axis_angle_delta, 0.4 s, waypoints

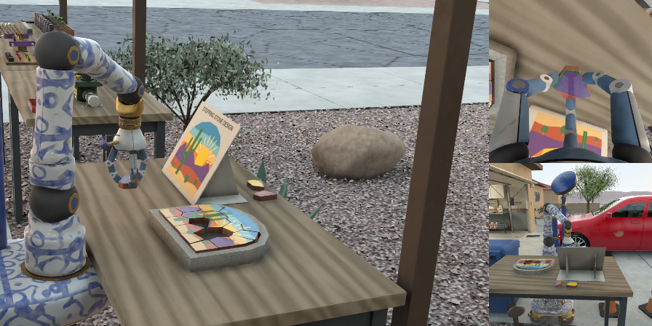R 297 216 82, 0 1 -100, 4 100 1, 43, tips 0 -29 146, 25 15 146, -26 16 146. Base. Camera -183 -1535 709, 41 86 -30, 91 -41 6

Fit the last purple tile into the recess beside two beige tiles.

position: 1.6 -3.8 0.1; rotation: -0.01 0.01 -1.00 26.4; gripper: 2.8; thumb: 0.0 1.7 -0.6; index: -2.0 -1.2 -0.9; middle: 2.1 -1.3 -1.0
base: 0.0 0.0 0.0
